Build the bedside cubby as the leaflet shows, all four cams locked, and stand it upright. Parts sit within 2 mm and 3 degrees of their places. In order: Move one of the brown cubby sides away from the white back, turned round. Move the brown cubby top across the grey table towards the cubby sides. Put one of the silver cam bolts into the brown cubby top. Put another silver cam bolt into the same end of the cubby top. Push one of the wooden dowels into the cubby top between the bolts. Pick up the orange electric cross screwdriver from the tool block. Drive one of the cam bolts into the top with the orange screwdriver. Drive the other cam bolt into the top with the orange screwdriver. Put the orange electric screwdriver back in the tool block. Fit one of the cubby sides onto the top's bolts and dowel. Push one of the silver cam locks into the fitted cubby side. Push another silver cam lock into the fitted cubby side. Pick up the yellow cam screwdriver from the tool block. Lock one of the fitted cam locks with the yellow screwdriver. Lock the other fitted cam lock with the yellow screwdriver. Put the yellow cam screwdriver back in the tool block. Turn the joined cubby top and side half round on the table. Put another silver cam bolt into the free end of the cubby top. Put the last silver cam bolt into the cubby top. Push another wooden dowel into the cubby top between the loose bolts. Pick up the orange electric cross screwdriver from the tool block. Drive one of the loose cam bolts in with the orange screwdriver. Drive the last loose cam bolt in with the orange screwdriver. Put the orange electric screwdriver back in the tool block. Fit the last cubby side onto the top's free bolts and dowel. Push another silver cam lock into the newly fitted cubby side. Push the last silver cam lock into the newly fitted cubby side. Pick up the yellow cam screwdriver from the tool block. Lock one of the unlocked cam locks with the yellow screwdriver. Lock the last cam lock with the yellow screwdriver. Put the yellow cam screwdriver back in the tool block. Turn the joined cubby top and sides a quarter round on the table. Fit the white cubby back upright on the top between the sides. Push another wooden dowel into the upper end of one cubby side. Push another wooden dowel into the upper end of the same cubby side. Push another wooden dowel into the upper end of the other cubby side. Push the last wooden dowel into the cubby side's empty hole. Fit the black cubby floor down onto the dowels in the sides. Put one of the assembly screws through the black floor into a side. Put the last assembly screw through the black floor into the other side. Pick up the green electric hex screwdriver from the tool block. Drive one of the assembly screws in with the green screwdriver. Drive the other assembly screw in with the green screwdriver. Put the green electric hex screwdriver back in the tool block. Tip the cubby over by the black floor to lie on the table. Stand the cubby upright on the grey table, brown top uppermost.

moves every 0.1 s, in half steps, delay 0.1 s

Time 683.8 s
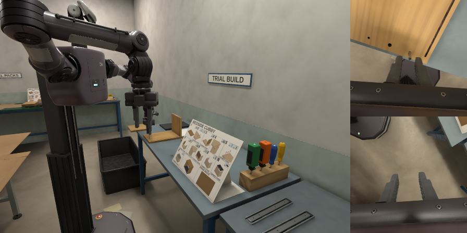C513 R469545411500600500600500491036e407464372 L446618597499600500563501422022e401494622

B502530533
B502539542
L498504510498500499500 B502546551
B502552557
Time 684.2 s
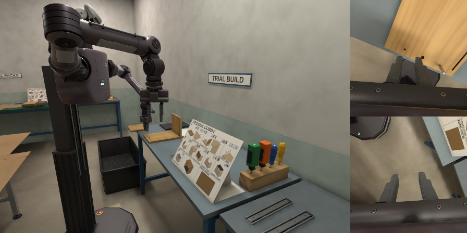C513 R479545437500600500600500502036e420464389 L436618619499600500571501430022e390494636

B502555560
B502556562
B502555562
B502553560
